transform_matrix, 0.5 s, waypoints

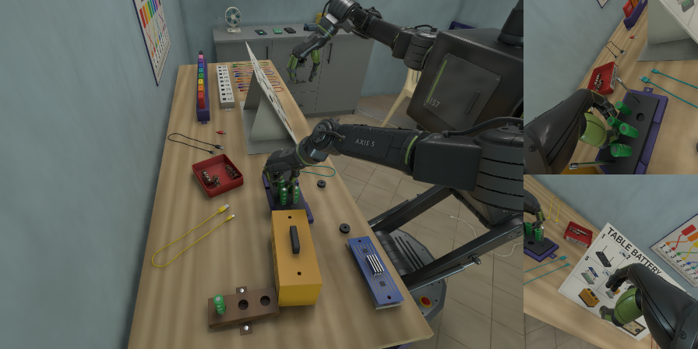R 381 -323 226, 0 2 -100, 100 -1 0, 36, tips 15 21 124, 23 72 125, 7 72 125, -10 40 66, -21 40 59. L 526 1 71, 2 -3 -100, -79 61 -3, 20, tips 15 -30 124, 24 -64 125, 6 -64 125, -10 -41 60, -22 -40 54. Base. Camera 671 503 566, -13 -73 -67, -98 18 0
right matrix: 0.009 1.000 -0.003 0.381 1.000 -0.009 0.019 -0.323 0.019 -0.004 -1.000 0.226; gripper: 0.036; thumb: 0.015 0.021 0.124; index: 0.023 0.072 0.125; middle: 0.007 0.072 0.125; ring: -0.010 0.040 0.066; little: -0.021 0.040 0.059
left matrix: -0.611 -0.792 0.016 0.526 -0.792 0.610 -0.030 0.001 0.014 -0.031 -0.999 0.071; gripper: 0.020; thumb: 0.015 -0.030 0.124; index: 0.024 -0.064 0.125; middle: 0.006 -0.064 0.125; ring: -0.010 -0.041 0.060; little: -0.022 -0.040 0.054
base: 0.000 0.000 0.000

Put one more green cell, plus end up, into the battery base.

right little: -0.021 0.040 0.060
left matrix: -0.597 -0.802 0.016 0.529 -0.802 0.596 -0.029 0.005 0.013 -0.030 -0.999 0.111; thumb: 0.015 -0.029 0.124; middle: 0.006 -0.065 0.125; ring: -0.010 -0.041 0.065; little: -0.022 -0.039 0.059
